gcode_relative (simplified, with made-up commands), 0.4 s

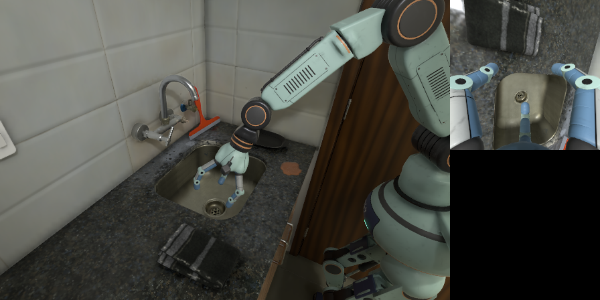R 549 221 980, 33 26 -91, 85 -51 16, 99, tips 0 -58 146, 49 29 146, -49 29 146. Camera 370 712 1480, 25 -78 -57, -95 -32 2

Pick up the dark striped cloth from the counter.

G91 G1 X9.8 Y74.4 Z-38.9 A1.2 B-7.6 C0.7 S99.3
